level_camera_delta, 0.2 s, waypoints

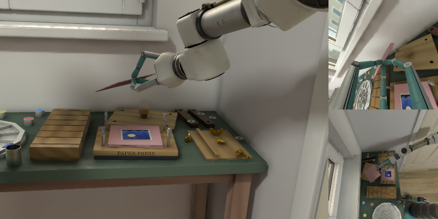R -65 225 972, -56 35 75, 29 93 -21, 0, tips 0 -8 199, 5 3 199, -4 3 199. Base. Camera 380, 2 30 95, 100 -5 0

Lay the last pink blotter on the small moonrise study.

R502490464501520504500t500507498i493495497m508494496 B500500500
